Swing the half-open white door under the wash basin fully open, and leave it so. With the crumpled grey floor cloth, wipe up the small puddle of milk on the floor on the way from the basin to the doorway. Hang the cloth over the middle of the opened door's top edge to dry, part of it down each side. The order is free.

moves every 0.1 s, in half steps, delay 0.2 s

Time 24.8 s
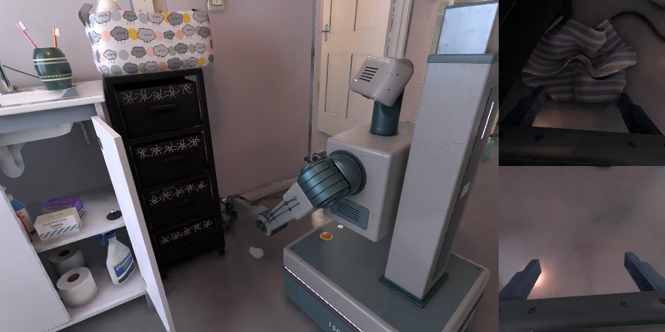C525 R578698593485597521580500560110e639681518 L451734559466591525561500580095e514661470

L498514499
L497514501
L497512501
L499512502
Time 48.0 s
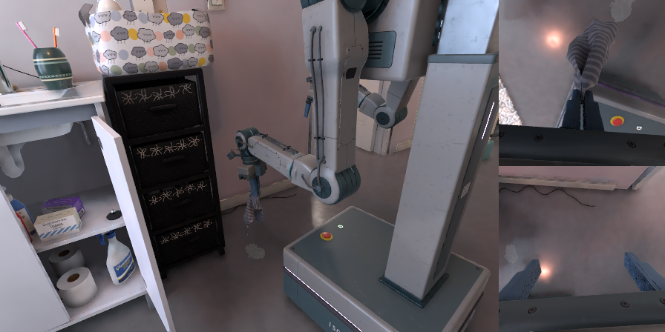C525 R578587594485597521580500560110e638572518 L499627465508599491560502580003e549579398

hold
hold
hold
L501494498
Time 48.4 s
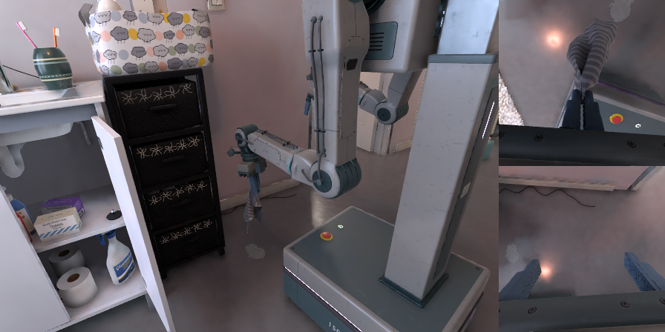C525 R578585594485597521580500560110e639568517 L499625466508599491561502580003e549575398

R501490498 L501490498
R501482498e499484502 L501482498e500486500
R501470498e500472500 L500472500e500472500
R500458500e498458499 L500460500e500458500
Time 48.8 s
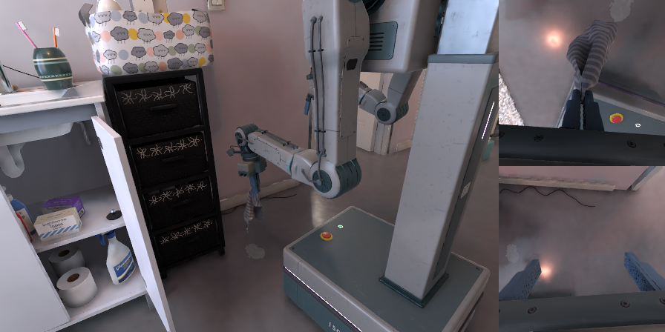C525 R578585594485597521580500560110e639568517 L499625465508599491561502580003e549575398

R501448498e498450499 L500450500e500450500
R501438498e498444504 L501438498e500446500
R501428498e497442505 L501428498e499444502
R500432500e497442505 L501430498e499444502
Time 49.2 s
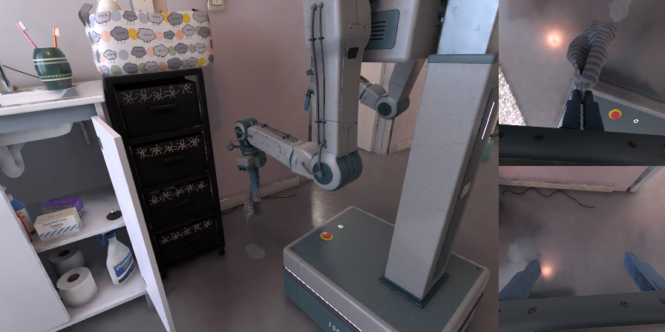C525 R578579594485597521580500560110e639563518 L499618466508599491560502580003e549570398

R500436500e498442504 L498436499e499444502
R501438498e499442502 L498438499e499444502
R501442498e500444500 L498442499e499444502
R501440498e500444500 L501442498e502444501
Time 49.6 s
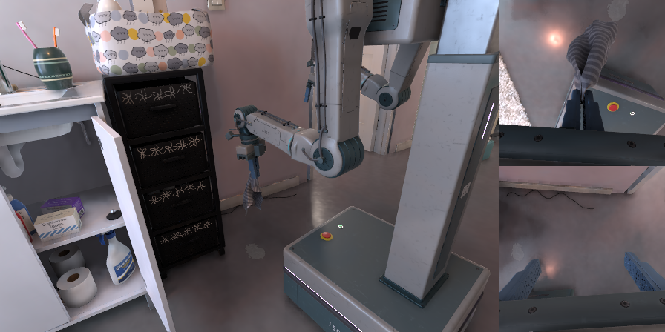C525 R578568594485597521580500560110e638553518 L499608465508599491561502580003e549561398

R501444498e498444499 L501444498e502444501
R501440498e497444501 L501442498e502444501
R501442498e497444501 L500444500e502444501
R501440498e497444501 L500440500e501444503
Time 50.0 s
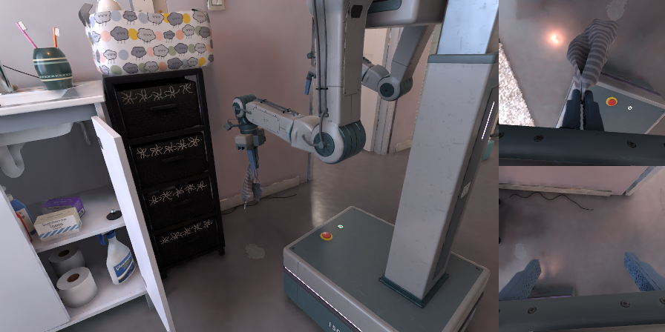C525 R578559594485597521580500560110e639544518 L499599465508599491561503580003e549552398

R500442500e497444501 L500442500e502444501
R500442500e498444499 L501442498e500444500
R501442498e497444501 L501442498e500444500
R501442498e498444499 L501444498e500444500
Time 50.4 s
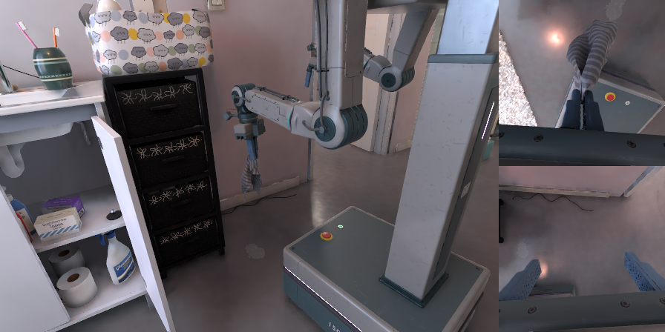C525 R578550594485597521580500560110e639536518 L499590466508599491561503580003e549543398

R501442498e498444499 L501442498e500444500
R501440498e497444501 L501442498e500444500
R501440498e497444501 L501442498e500444500
R501442498e497444501 L500442500e499444502
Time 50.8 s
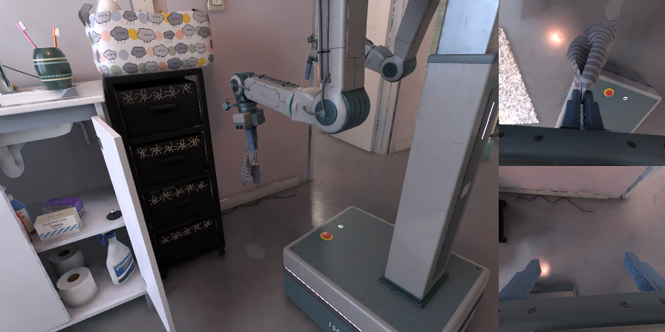C525 R578541594485597521580500560110e639527518 L499581465508599491560502580003e549534398

R501442498e497444501 L500442500e499444502
R501444498e498444499 L500444500e499444502
R501442498e498444499 L501442498e500444500
R501440498e497444501 L501442498e500444500
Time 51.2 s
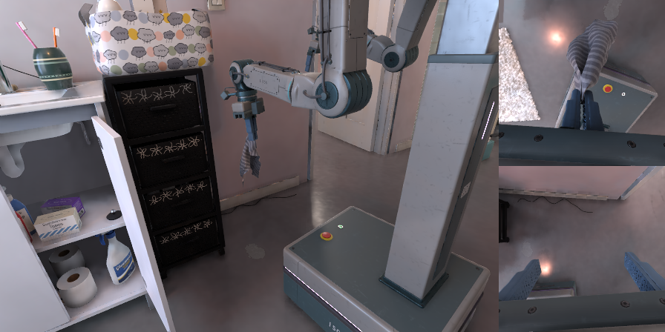C525 R578532594485597521580500560110e639518518 L499572466508599491560502580003e549525398

R499442497e497444501 L501442498e500444500
R499446497e498444499 L501446498e500444500
R501452498e500446496 L499454497e500444500
R501462498e500454496 L499464497e500452500
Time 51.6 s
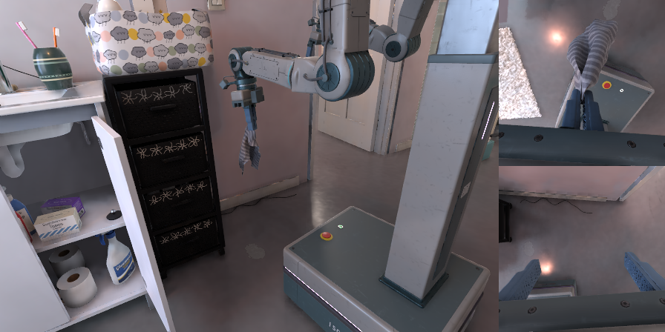C525 R578524594485597521580500560110e639509518 L499563466508599491560502580003e549516398

R501474498e499468497 L500474500e500468500
hold
L500492500
hold
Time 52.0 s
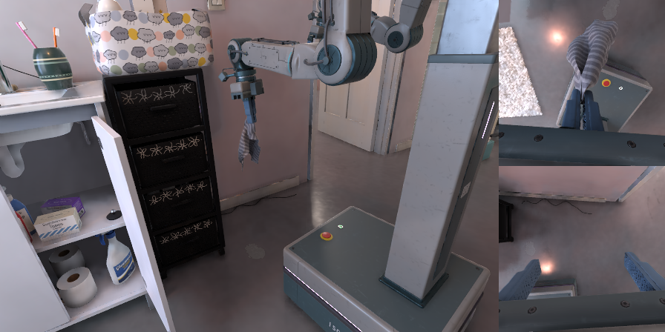C525 R578518594485597521580500560110e639501517 L499558465508599491560502580003e549508398

hold
hold
hold
hold
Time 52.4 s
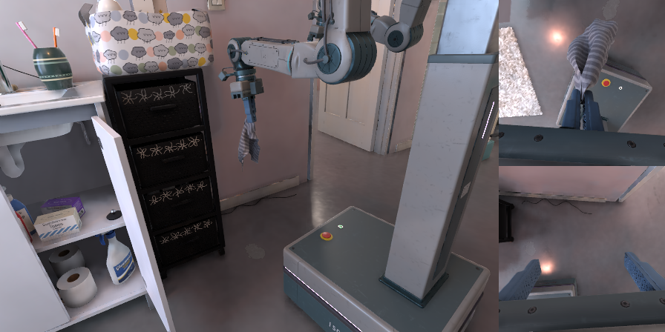C525 R578518594485597521580500560110e639501517 L499558466508599491561502580003e549508398

hold
hold
hold
L488482489495502509500
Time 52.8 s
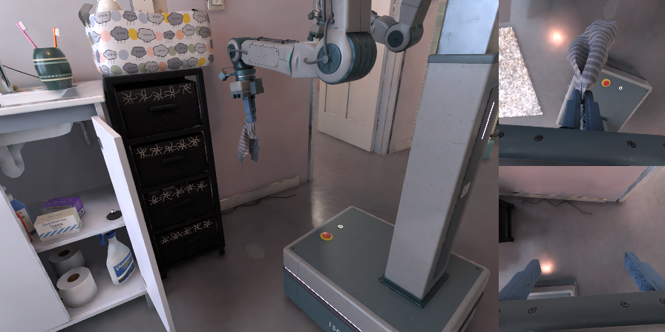C525 R578518594485597521580500560110e639501517 L499558466508599491560502580003e549508398

L471464477491504516500
L451442464485504528500
L436426454481506535500
L429414447477506542500
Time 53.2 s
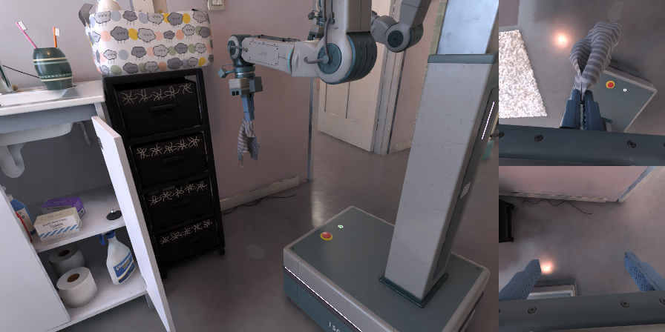C525 R578518594485597521580500560110e639501517 L497555464503599488561508579003e549508398

L423406444476506544500
L422402443473506545500
L419400444473506545500
L419400444472506546500
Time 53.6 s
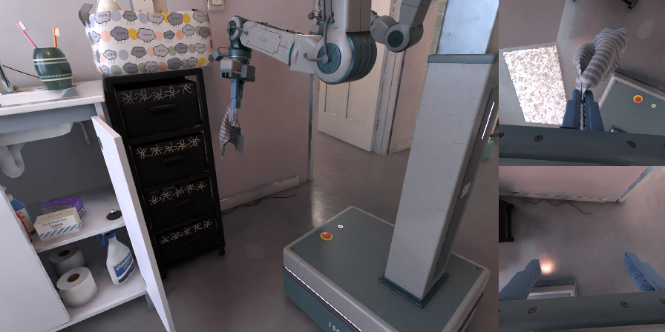C525 R578518594485597521580500560110e639501517 L485542456481596477560530575003e549508398

L419400444472506546500
L420400442472506546500
L422398443473506545500
L421398445475506546500
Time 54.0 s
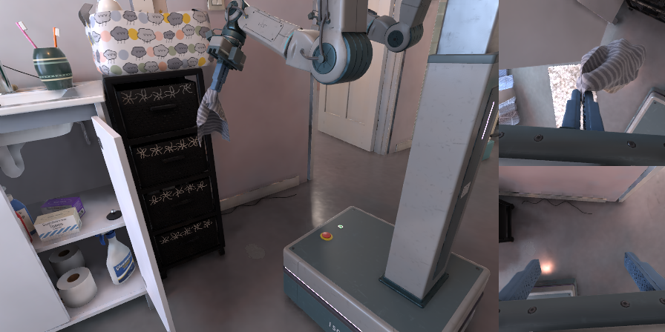C525 R578518594485597521580500560110e639501517 L472526448458584465552554567003e546508397

L421396445475508546500
L418396441472508546500
L415394439473508545500
L408398431473506540500
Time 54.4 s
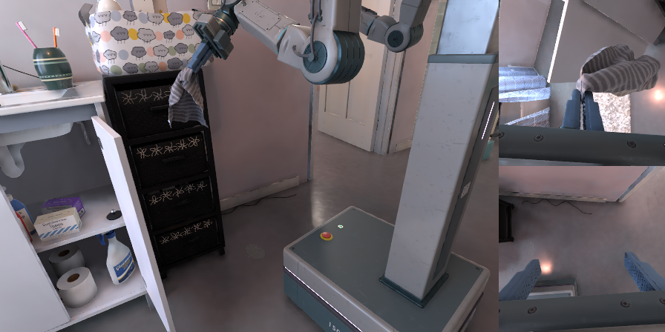C525 R578518594485597521580500560110e639501517 L459510439438566457538573556003e541507393

L401404427477506533500
L394418419480506523500
L389432416483506514500
L386450412487506502500
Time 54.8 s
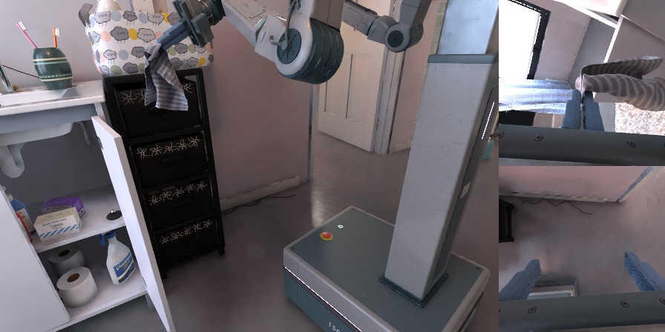C525 R578518594485597521580500560110e639501517 L445495429425545452523587544003e527504382

L385462410492504493500
L388474409494504485500
L392482409497502480500
L402488417498502478500
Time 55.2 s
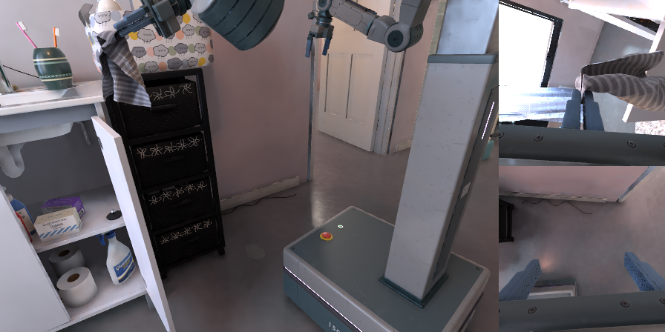C525 R578518593485597521580500560110e639501517 L426488415422540452523590537003e499485359

L412492424499500477500
L420500433501500478500
L430528441503500474500
L439560448505500473500
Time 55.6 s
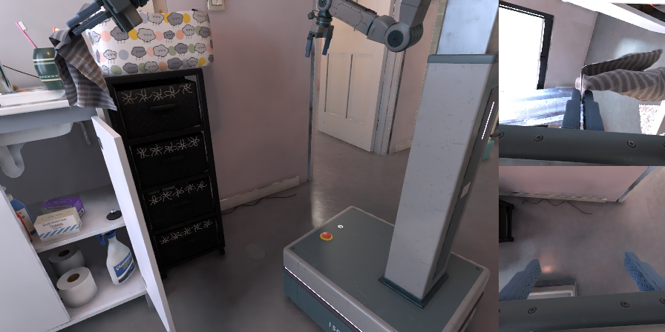C525 R578518593485597521580499560110e639501517 L409487402426548452534587536003e475448343

L460596464510500474500
L481618480513500475500
L498632495515502476500
L511634506514502478500
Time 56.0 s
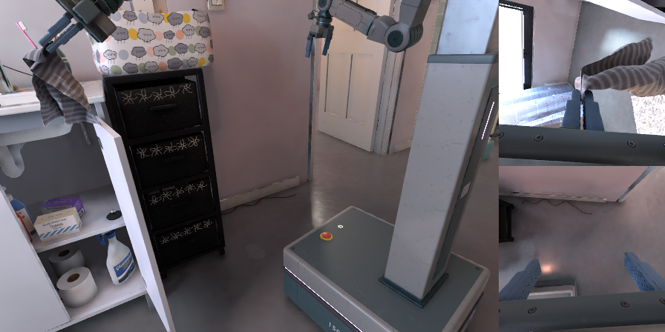C525 R578518594485597521580500560110e639501517 L400497394434559453545580539003e468429342

L530616524515502476500
L550592539516500475500
L569556554516500475500
L580530562516500475500
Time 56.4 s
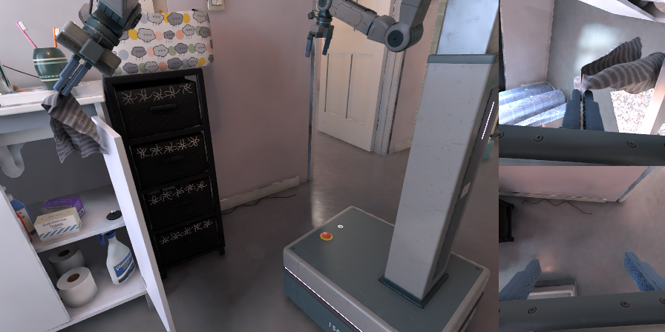C525 R578518593485597521580499560110e639501517 L401518395443571459555570545003e477452343

L586518563514500478500
L583522561513500480500
L577536556510500482500
L566548550509500484500
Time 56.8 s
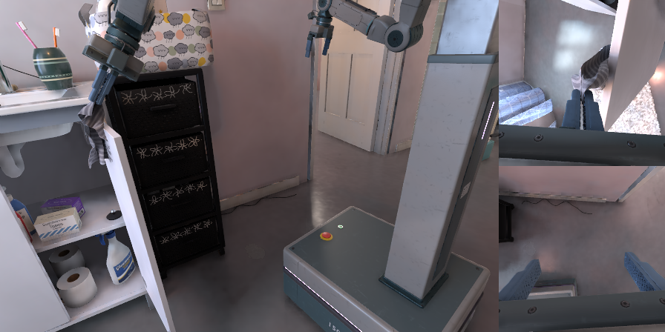C525 R578518593485597521580499560110e639501517 L413524404453581465564559550003e482460346

L549560536506500489500
L530568524504500493500
L513574509
L504576500503500499500
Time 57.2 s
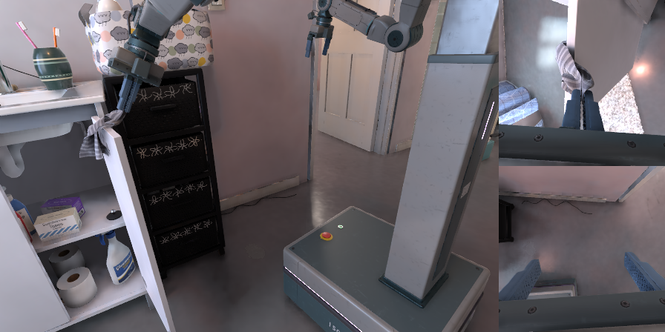C525 R578518593485597521580499560110e639501517 L423532412459586469568551552003e489471350

L499570497
L497560496
L499540497
hold
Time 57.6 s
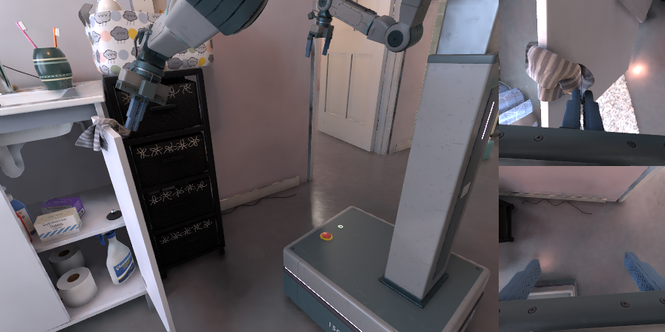C525 R578518593485597521580500560110e639501517 L423544412460586469568550553003e495480355

hold
hold
hold
hold
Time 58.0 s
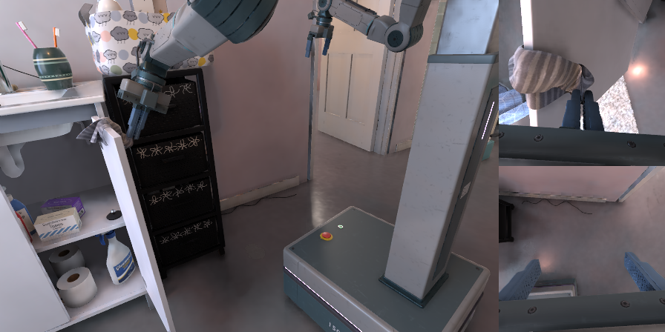C525 R578518593485597521580500560110e639501517 L423548412460586470568550553003e498483357

L503478499
L504456502
L505424503
L507404504
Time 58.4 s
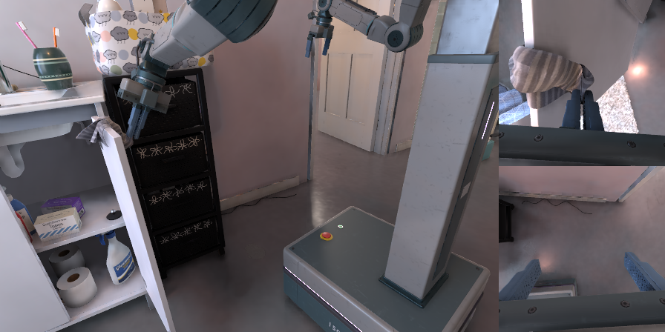C525 R578518593485597521580500560110e639501517 L423547412460586470568550553003e497483357

L501390498497500501500
L493386492496500503500
L477388480495500504500
L461396467493500508500
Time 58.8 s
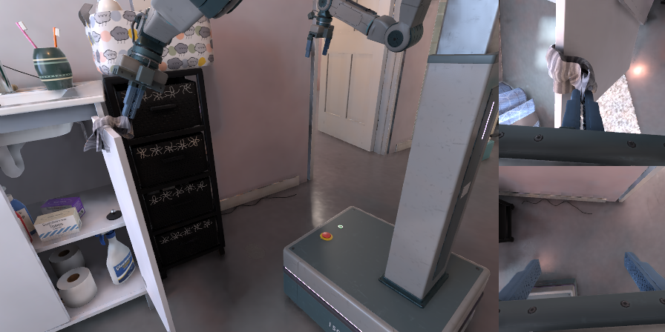C525 R578518593485597521580500560110e639501517 L423533412459586469568551553003e491475352

L444414456492500511500
L434436446490500515500
L428464440489500517500
L426488439488500518500
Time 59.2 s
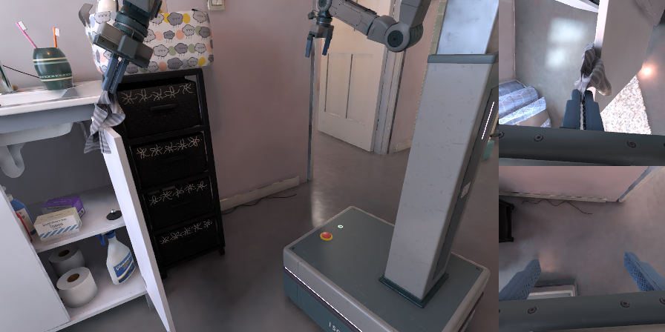C525 R578518593485597521580500560110e639501517 L417517407456583466566556551003e480458346

L434518446489500517500
L446542457491502516500
L476560478495502509500
L504566500500500500500
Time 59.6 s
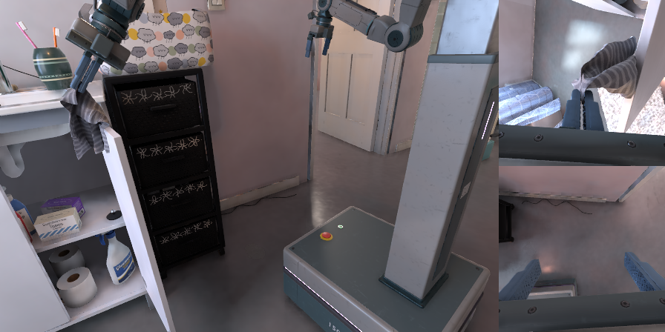C525 R578518593485597521580500560110e639501517 L405516398449576461560564547003e476450343

L535550524505500491500
L557528542509500487500
L567514553511500483500
L572510556512500482500
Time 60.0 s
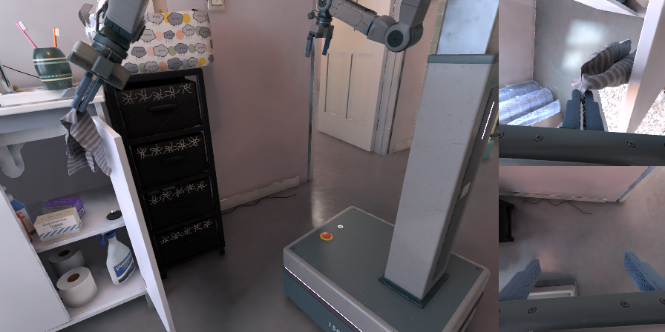C525 R578518593485597521580499560110e639501517 L405526398449577461560564547003e482461346

L570518552511500483500
L565526547510500485500
L554540539508500489500
L542548532508500490500
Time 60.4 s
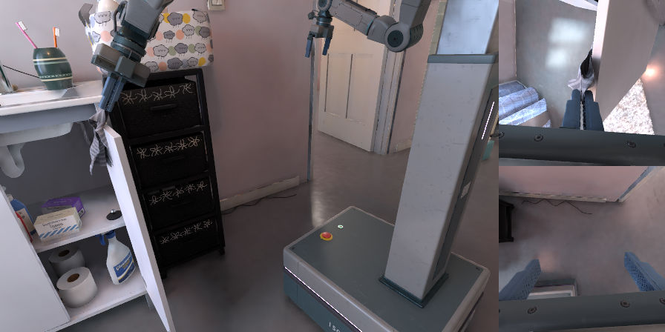C525 R578518593485597521580499560110e639501517 L416529407456583466566555551003e485466348

L530552521
L520548513
L512532507
L505516503
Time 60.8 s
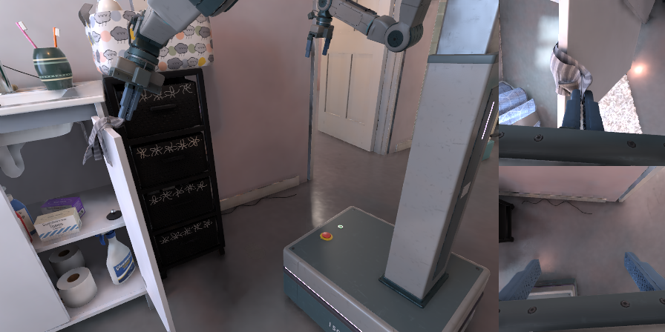C525 R578518593485597521580500560110e639501517 L422537412460586469568550553003e491474352

hold
hold
hold
hold
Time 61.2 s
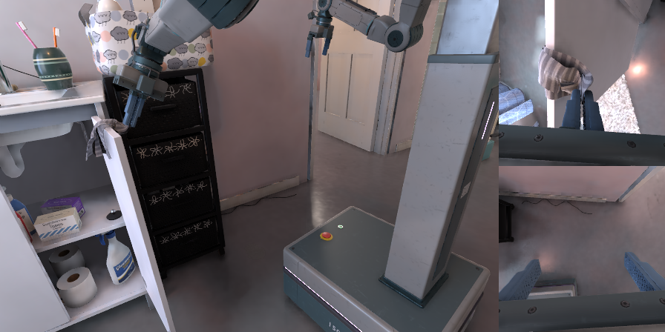C525 R578518593485597521580500560110e639501517 L423540412460587469569550553003e493478354

hold
hold
hold
hold
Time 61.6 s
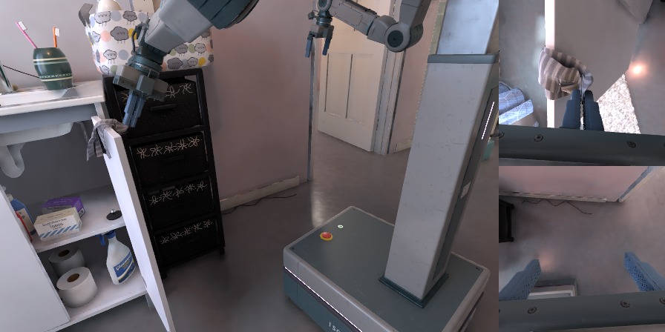C525 R578518593485597521580500560110e639501517 L423540412460587469569550553003e493478354

hold
hold
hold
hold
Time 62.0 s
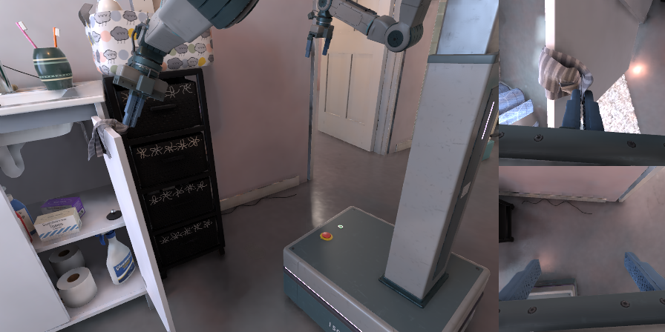C525 R578518593485597521580500560110e639501517 L423540412460587469569550553003e493478354

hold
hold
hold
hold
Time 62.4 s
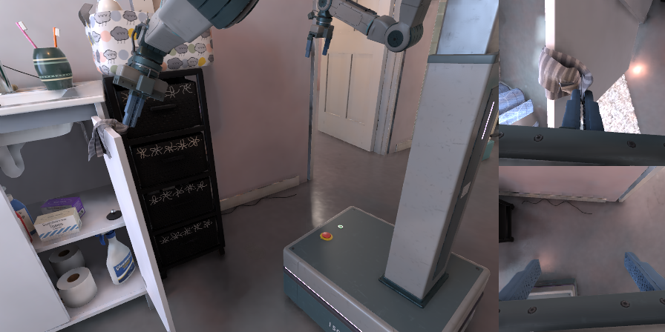C525 R578518593485597521580500560110e639501517 L423540412460587469569550553003e493478354

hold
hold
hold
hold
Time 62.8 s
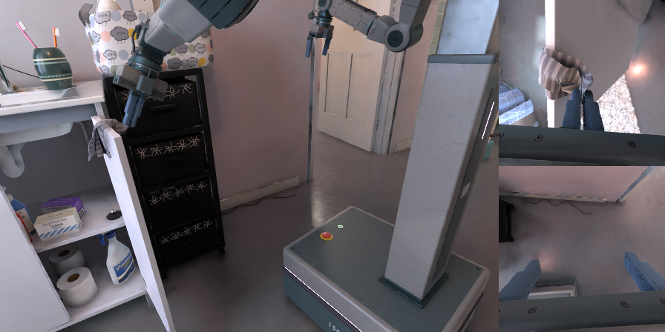C525 R578518593485597521580500560110e639501517 L423540412460587469569550553003e493478354

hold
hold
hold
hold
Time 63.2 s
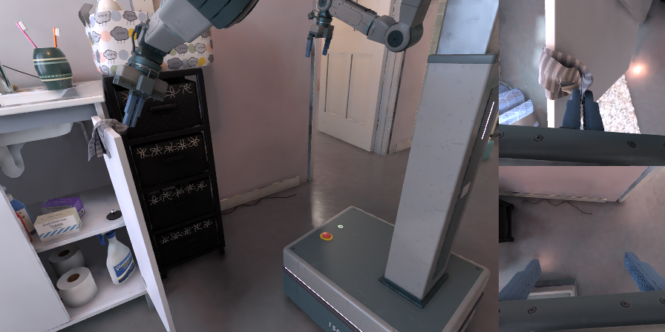C525 R578518593485597521580500560110e639501517 L423540412460587469569550553003e493478354

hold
L503508499
L503516499500500500525
L503518499
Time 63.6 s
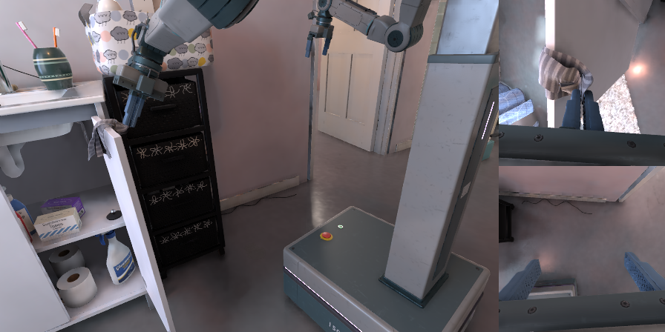C525 R578518593485597521580500560110e639501517 L423540412460587469569550553003e493478354

hold
hold
hold
hold
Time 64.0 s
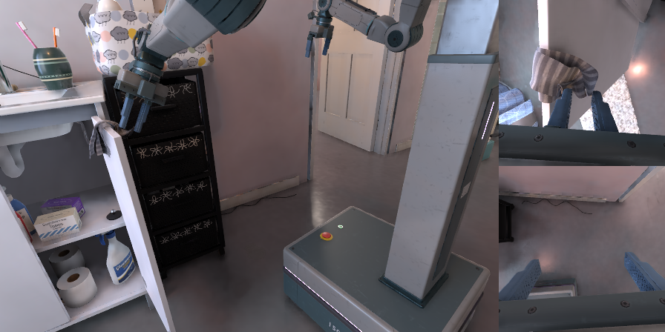C525 R578518593485597521580500560110e639501517 L423543412460587469569550553028e495480355

L504496502500500500512
L514490508
L524482518
L534476525
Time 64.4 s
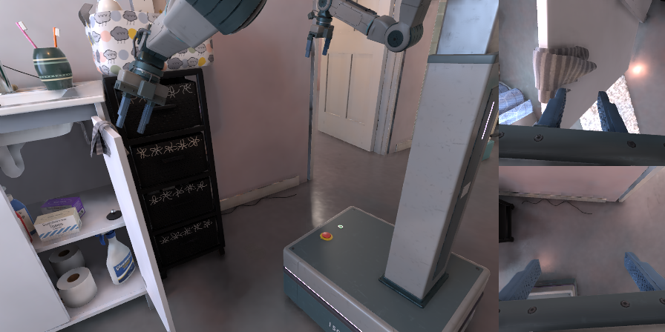C525 R578518593485597521580500560110e639501517 L423543412461587469569550553040e495480355

L543472530500500500530
L552468538
L562466545
L572460556
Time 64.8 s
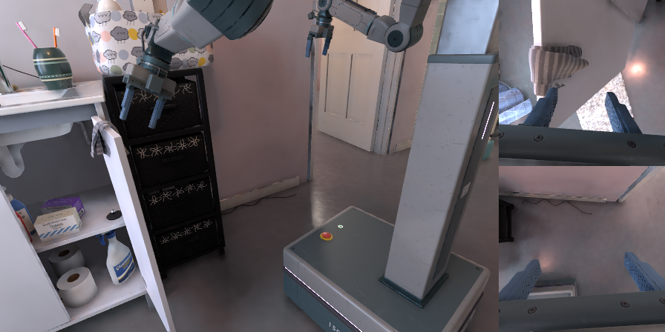C525 R578518593485597521580500560110e639501517 L428540416460587469569550553070e497482356

L583456564
L587454566
L584454562
L571462553
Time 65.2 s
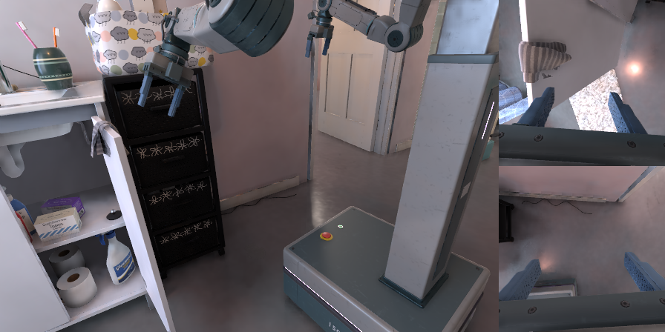C525 R578518593485597521580499560110e639501517 L440534425461587470569550553070e502488361

L556470540
L533482523
L517490511
hold
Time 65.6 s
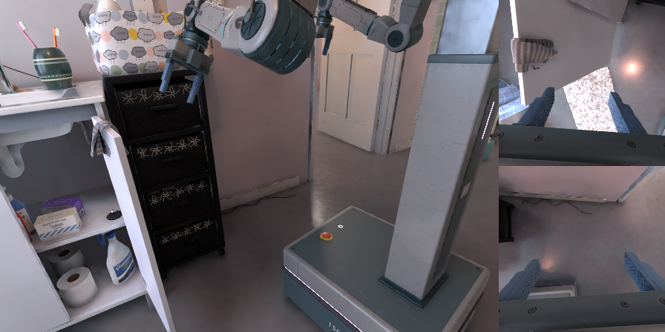C525 R578518594485597521580500560110e639501517 L451528433460587469569550553070e512496370

hold
hold
hold
hold
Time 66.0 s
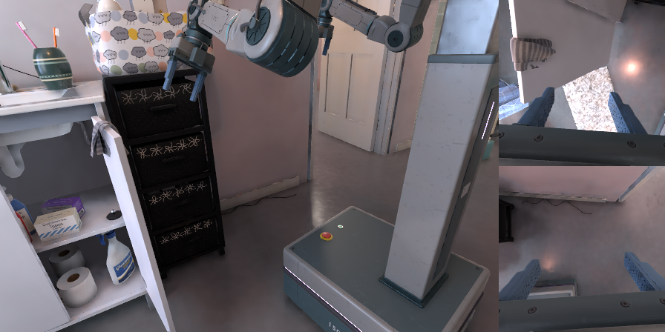C525 R578518594485597521580500560110e639501517 L452528434461587469569550553070e514498372

hold
L503498499
hold
hold
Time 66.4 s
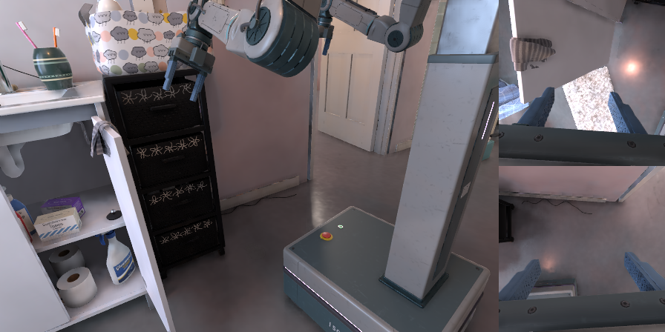C525 R578518594485597521580500560110e639501517 L452528435461587469569550553070e514498372

hold
hold
hold
hold
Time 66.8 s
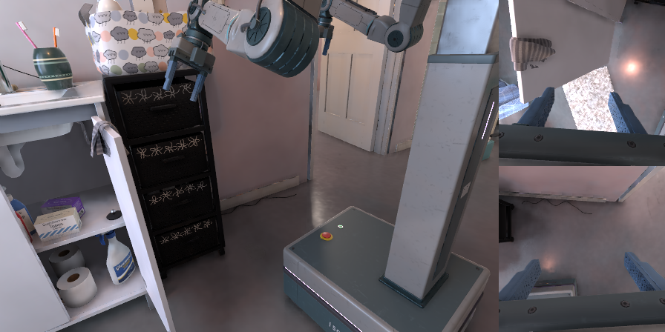C525 R578518594485597521580500560110e639501517 L452528435461587469569550553070e514498372

hold
hold
hold
hold
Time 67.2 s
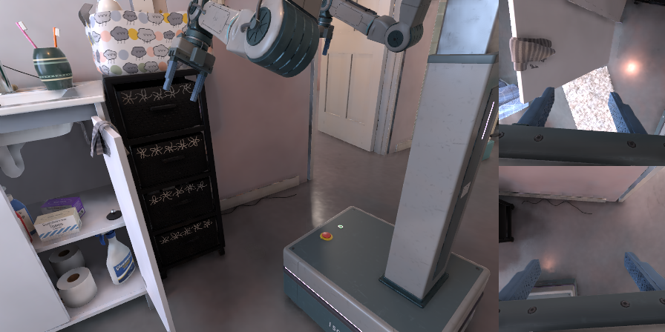C525 R578518594485597521580500560110e639501517 L452528435461587469569550553070e514498372

hold
hold
hold
hold
